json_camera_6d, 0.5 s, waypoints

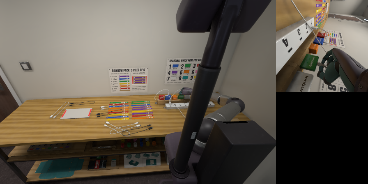R 461 9 1341, -12 -1 99, -99 -5 -12, 2, tips 19 34 107, 18 58 108, 7 45 62, -10 43 56, -22 42 51. Base. Camera 823, 0 -85 -52
{"arm": {"position": [0.461, 0.009, 1.341], "rotation": [-0.053, 0.999, 0.007, -0.992, -0.052, -0.117], "gripper": 0.002, "thumb": [0.019, 0.034, 0.107], "index": [0.018, 0.058, 0.108], "middle": [0.007, 0.045, 0.062], "ring": [-0.010, 0.043, 0.056], "little": [-0.022, 0.042, 0.051]}, "base": [0.000, 0.000, 0.000]}

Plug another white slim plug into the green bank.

{"arm": {"position": [0.457, 0.014, 1.343], "rotation": [0.171, 0.985, 0.015, -0.985, 0.171, 0.020], "gripper": 0.000, "thumb": [0.022, 0.053, 0.096], "index": [0.023, 0.041, 0.095], "middle": [0.007, 0.045, 0.063], "ring": [-0.010, 0.043, 0.056], "little": [-0.021, 0.041, 0.053]}, "base": [0.000, 0.000, 0.000]}
